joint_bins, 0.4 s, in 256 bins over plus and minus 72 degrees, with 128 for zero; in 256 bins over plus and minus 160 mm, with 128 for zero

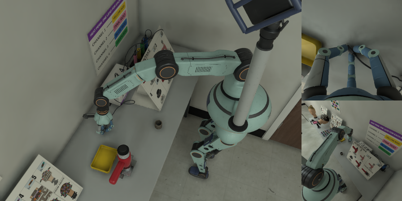R joints -32 72 49 7 50 118, 566 399 20, 1 16 -99, -1 -99 -16, 15, tips 0 -20 146, 11 6 147, -12 6 146. Torso joints 313. Base. Camera 53 960 1276, 23 -54 -81, -92 -39 0

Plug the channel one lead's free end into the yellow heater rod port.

127 124 129 128 131 129 1 128 130 128 127 127 127 131 127 126 128 128 128 128
